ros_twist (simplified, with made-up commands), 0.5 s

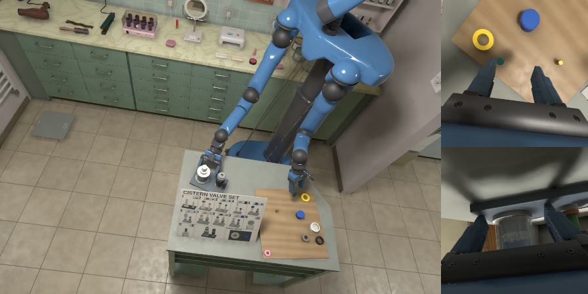R 686 126 884, 57 44 -69, -61 79 0, 94. L 318 465 970, -1 41 -91, 100 5 1, 60. Base. Camera 1170 714 2287, -38 -41 -83, -86 49 15

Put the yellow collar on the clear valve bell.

right_twist: {linear: {x: 0.000, y: 0.000, z: 0.000}, angular: {x: 0.00, y: 0.00, z: 0.00}}
right_gripper: {position: 0.094}
left_twist: {linear: {x: -0.147, y: 0.101, z: -0.061}, angular: {x: -0.01, y: 0.01, z: 0.58}}
left_gripper: {position: 0.060}
cmd_vel: {linear: {x: 0.000, y: 0.000}, angular: {z: 0.000}}
